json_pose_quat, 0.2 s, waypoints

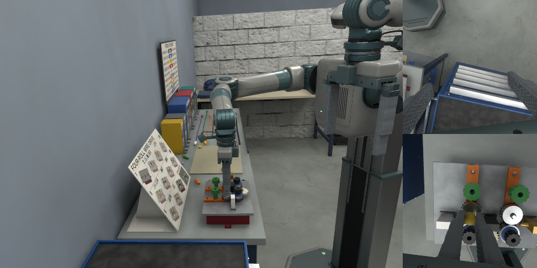R 634 62 138, 0 0 -100, -45 -89 0, 19. L 510 492 449, 0 0 -100, 0 100 0, 128. Base. Camera 994 969 684, -27 -91 -33, -95 30 -5
{"right": {"position": [0.634, 0.062, 0.138], "rotation": [0.001, 0.972, -0.234, -0.001], "gripper": 0.019}, "left": {"position": [0.510, 0.492, 0.449], "rotation": [0.001, 0.000, -1.000, 0.001], "gripper": 0.128}, "base": [0.000, 0.000, 0.000]}

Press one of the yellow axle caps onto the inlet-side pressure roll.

{"right": {"rotation": [0.000, 0.972, -0.233, -0.001], "gripper": 0.000}, "left": {"rotation": [0.000, 0.000, -1.000, 0.001]}}
